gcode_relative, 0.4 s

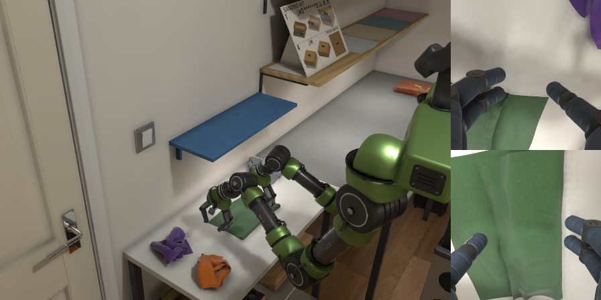R 610 -94 58, 1 -1 -100, -100 -2 -1, 83, tips 0 -51 146, 12 49 147, -12 49 147. L 655 115 54, 17 5 -98, 95 25 18, 43, tips 0 31 145, 12 -29 146, -12 -30 147. Camera -189 1071 1093, 55 -67 -50, -76 -64 1

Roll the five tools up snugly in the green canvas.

T1 G91 G1 X-7.4 Y27.5 Z-21.5 A-0.2 B0.4 C0.2 S92.1
T1 M100 (thumb) 0.0 -5.0 0.1
T1 M100 (index) 0.0 6.7 0.1
T1 M100 (middle) 0.0 6.1 0.1
T2 G91 G1 X0.0 Y0.0 Z0.0 A0.0 B0.0 C0.0 S43.9
